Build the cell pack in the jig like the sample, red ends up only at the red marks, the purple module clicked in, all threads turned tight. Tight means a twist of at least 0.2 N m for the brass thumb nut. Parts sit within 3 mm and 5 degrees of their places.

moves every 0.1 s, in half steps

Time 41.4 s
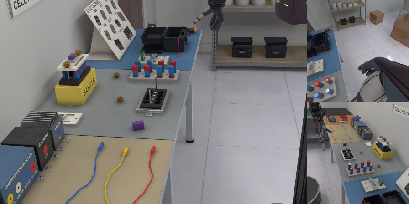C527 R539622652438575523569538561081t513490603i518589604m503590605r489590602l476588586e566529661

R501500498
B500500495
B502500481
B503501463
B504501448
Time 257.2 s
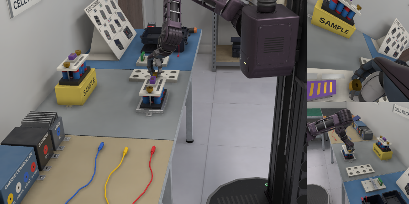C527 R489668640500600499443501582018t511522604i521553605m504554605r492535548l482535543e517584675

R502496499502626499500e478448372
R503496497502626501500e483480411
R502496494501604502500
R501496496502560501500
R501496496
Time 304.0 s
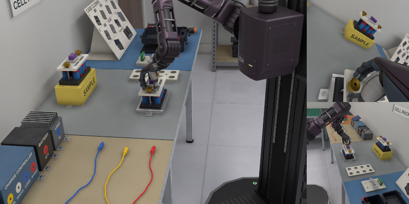C527 R484668607500600500420500559036t512516604i521564606m505563605r491534550l482534545e503575639

R502500499500424500500r500500502l501498503
R501498498499466502500r500500502l501499503
Rl501499503
Rr500500502
Rr500500502
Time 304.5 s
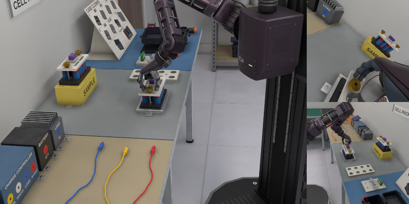C527 R484668607499600500404499529034t513516604i520563606m505563605r491534553l482532549e503577648

hold
Rr500500502
R502500499r500500501
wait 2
R500500500t500512500i499488500m500488500
Rt500504499i499496499m500498499
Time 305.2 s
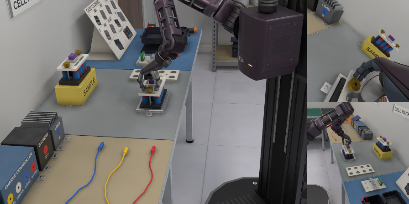C527 R483668607499600500404499529031t513517604i520561606m505561605r492534555l482532550e503577648

Rt501514497i499492498m500493498r500500498l500501499
Rt500501500i500497499m500497500r500500501l500501500
Rt501511498i499491499m500493499r500500499l500501499
Rt502521494i498486497m499490497r500500498l500500498
Rt503525491i498485495m499489495
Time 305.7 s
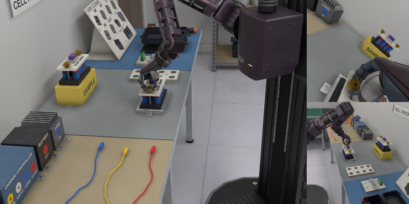C527 R483668607499600500404499529020t513522604i520555606m505554605r492534554l482533549e503577648

Rt502520493i499488496m500492496r500500498l501500498
R502500499500520500500m500492497r500500498l501501498
R502500499500554500500r500500498
R503498497500564500500r500500498l500500498
R503498497501542498500
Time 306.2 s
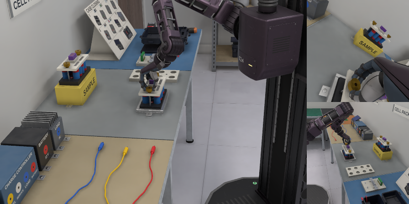C527 R483668607499600500415500553019t509523604i522555605m505555605r492534551l482534546e502578643

Rt507519494m500491496r500500498l500500498
R502498499500502500500t508521493i497487496m500489495r500500498
Rt509524491i496486495m500488494
Rt509527489i496484494m500487494r500501498l500501499
Rt510527489
hold
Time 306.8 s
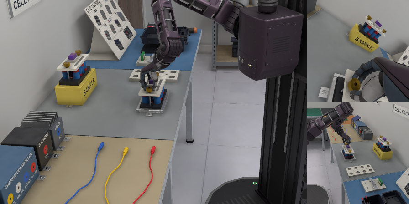C527 R483668607500600500419500559018t509524604i521555605m505554604r492534548l482535543e502579642

R502498499500520500500r500501499e501496482
R502498499500554500500e507484450
R501498496500564500500e508484440
R502498494500542500500t511527489r499501500
R501498496500516500500
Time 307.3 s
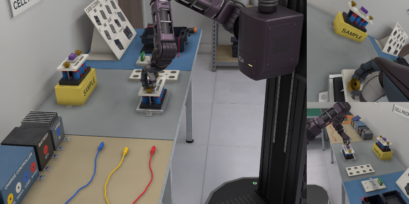C527 R484668607500600500442500581017t507525603i521554605m506553604r491535547l482535543e503576634

Rt514526489
hold
R501498498500506500500
R501498498500528500500t515527489i496483494e504498480
R501498498500550500500e503498470
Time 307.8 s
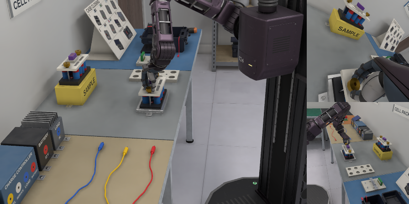C527 R484668607500600500447500585017t509524604i521554605m506553604r491536547l482535543e503576632

R501498496500544500500
hold
Rt514527488
hold
hold
R499498498500498500500t508514496i498491497m499493497
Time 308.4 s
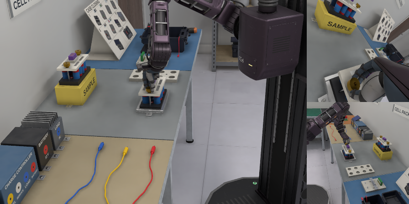C527 R484668607500600500464500593017t510524604i521555606m506553604r491536547l482535543e503576629

R499498498500496500500t499500500i500499500m500499500
R501498498500490500500t500498500i500502500m500502500
R501500498500478500500t501496500i500504500m501504500
R500500500502452501500t503492500i499508500m500508500r500500501l500500501
R500500500502428501500t504492500m500509500r500499504l500499503e503494537
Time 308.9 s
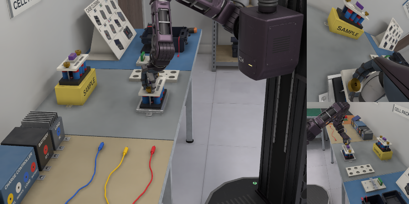C527 R483668607500600500443500583030t510518604i520561606m506560605r491536548l482535544e503575631

R502498501500412500500t503496500i499503499m499506500r500499503e501498559
R502498499500414500500m500501500r500499505l501499504e497506572
R502498499499442502500i500499500r500499504l501499503
Rr500499504l501499503
hold
